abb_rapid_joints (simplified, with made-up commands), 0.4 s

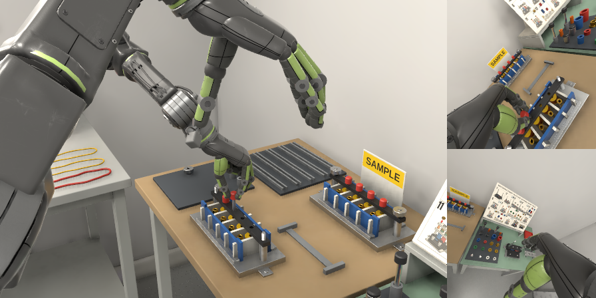R joints 133 50 -83 102 -84 101 -127, 424 -220 1335, 0 0 -100, 100 0 0, 96, tips 15 -12 123, 21 106 124, 4 106 125, -13 107 122, -28 104 102. L joints 100 67 -116 126 47 -59 75, 446 257 960, -1 -2 -100, -100 -1 1, 8, tips 15 -34 125, 24 -56 126, 6 -58 125, -10 -43 58, -22 -41 53. Torso joints 464. Base. Camera 345 -737 1542, 7 90 -43, 99 -10 -3
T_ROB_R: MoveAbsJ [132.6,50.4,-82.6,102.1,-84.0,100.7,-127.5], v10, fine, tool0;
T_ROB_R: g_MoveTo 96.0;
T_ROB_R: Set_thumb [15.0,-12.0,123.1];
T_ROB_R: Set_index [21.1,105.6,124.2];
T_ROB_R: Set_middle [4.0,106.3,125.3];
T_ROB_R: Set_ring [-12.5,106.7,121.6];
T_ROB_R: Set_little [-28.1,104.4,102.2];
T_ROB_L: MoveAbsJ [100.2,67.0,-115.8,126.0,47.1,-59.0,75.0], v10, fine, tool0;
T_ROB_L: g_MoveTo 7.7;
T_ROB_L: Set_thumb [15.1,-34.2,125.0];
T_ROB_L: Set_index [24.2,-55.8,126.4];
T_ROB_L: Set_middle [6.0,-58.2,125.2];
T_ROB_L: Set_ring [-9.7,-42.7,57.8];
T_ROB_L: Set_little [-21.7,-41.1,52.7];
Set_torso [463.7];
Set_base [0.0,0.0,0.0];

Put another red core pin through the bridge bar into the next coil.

T_ROB_R: Set_thumb [14.9,-12.0,123.1];
T_ROB_L: MoveAbsJ [96.9,66.3,-116.3,125.1,43.3,-57.5,77.2], v60, fine, tool0;
T_ROB_L: g_MoveTo 0.0;
T_ROB_L: Set_thumb [16.7,-43.2,122.7];
T_ROB_L: Set_index [23.2,-50.5,124.6];
T_ROB_L: Set_middle [6.0,-54.5,123.8];
T_ROB_L: Set_ring [-9.8,-42.2,58.2];
T_ROB_L: Set_little [-21.4,-41.2,52.7];
Set_base [0.1,0.2,0.0];
